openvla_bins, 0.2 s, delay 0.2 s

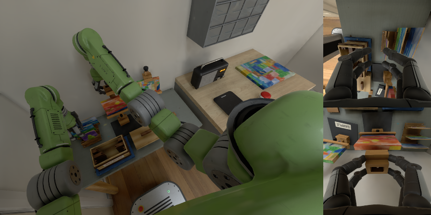R -272 -104 680, -6 49 87, -86 42 -30, 46, tips 19 -31 146, 18 31 146, -18 31 146, -18 -31 146. L -420 127 666, 3 66 75, -50 -64 58, 26, tips 19 20 146, 18 -21 147, -18 -21 147, -18 21 146. Base. Camera 794, 0 -59 -81

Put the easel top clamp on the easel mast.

129 134 133 125 129 127 62 128 128 128 128 128 128 128 128 128 128 128 128 128 128 128 128 128 128 52 128 128 128 128 128 128 128 128 128 128 128 128 128 128 128
